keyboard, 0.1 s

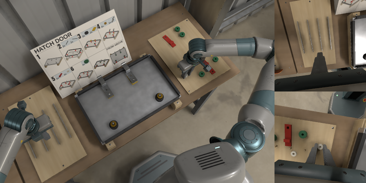R 256 1156 558, 0 100 0, -84 0 -54, 23. L -385 1032 207, 0 100 0, 85 0 53, 0. Base. Camera 1169, 0 93 37, 100 0 0

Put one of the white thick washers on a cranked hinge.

R> a6 r14 s1 x22
